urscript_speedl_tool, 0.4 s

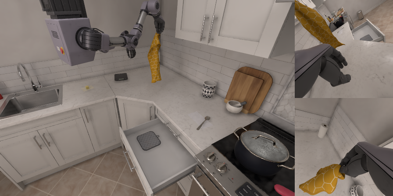R 89 172 1363, 0 100 -1, 51 1 86, 0, tips 14 43 124, 21 54 126, 5 48 126, -11 47 122, -28 49 109. L -205 448 1588, 0 100 0, -67 0 74, 27, tips 15 -26 125, 22 -67 125, 5 -68 125, -13 -68 122, -33 -69 109. Base. Camera 1052, -1 53 85, 100 3 0

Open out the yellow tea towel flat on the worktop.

speedl(in_tool([0.118, 0.076, 0.000, -0.01, 0.10, -0.06]), a=5) # right
rq_move(255) # right
set_thumb([0.000, 0.000, 0.000]) # right
set_index([0.000, 0.000, 0.000]) # right
set_middle([0.000, 0.000, 0.000]) # right
set_ring([0.000, 0.000, 0.000]) # right
set_little([0.000, 0.000, 0.000]) # right
speedl(in_tool([0.000, 0.000, 0.000, 0.00, 0.00, 0.00]), a=5) # left
rq_move(183) # left
set_thumb([0.000, 0.000, 0.000]) # left
set_index([0.000, 0.000, 0.000]) # left
set_middle([0.000, 0.000, 0.000]) # left
set_ring([0.000, 0.000, 0.000]) # left
set_little([0.000, 0.000, 0.000]) # left
set_base([0.000, 0.000, 0.000])
